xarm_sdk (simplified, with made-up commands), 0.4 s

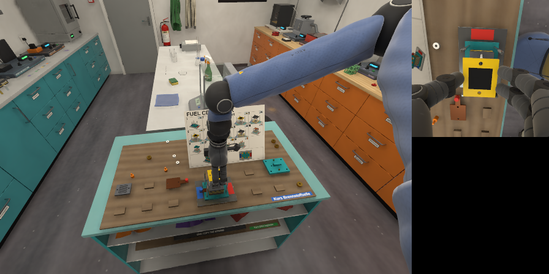R 571 -79 158, 2 0 -100, -100 -7 -2, 51, tips 0 -37 176, 15 36 179, -15 36 178. Base. Head -4 42. Camera 141 -10 756, 74 -5 -67, -6 -100 0
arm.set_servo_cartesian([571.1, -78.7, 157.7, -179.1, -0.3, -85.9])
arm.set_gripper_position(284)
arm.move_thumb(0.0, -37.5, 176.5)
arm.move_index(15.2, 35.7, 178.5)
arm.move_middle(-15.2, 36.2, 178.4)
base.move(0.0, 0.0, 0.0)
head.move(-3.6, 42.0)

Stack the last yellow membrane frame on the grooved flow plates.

arm.set_servo_cartesian([569.6, -78.9, 139.9, -179.1, -0.3, -85.9])
arm.set_gripper_position(204)
arm.move_thumb(0.0, -27.5, 173.9)
arm.move_index(15.2, 27.5, 177.1)
arm.move_middle(-15.2, 27.9, 177.1)
head.move(-3.8, 42.0)
